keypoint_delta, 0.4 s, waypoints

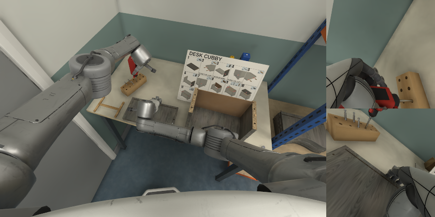R -66 768 478, -1 100 -3, 26 3 96, 104, tips 6 -38 116, 25 137 118, 6 136 118, -12 136 116. L -168 636 710, -50 86 6, -18 -4 -98, 35, tips 14 -23 134, 28 -74 135, 7 -75 134, -11 -75 131. Base. Head -5 56. Camera 1574, 0 83 56, 100 0 0

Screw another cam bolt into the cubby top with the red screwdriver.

R500502499501502502501499502t498508505i500499500m500499500r500499501 L503492486502502526496497497t508449476i494530488m498514495r500508498
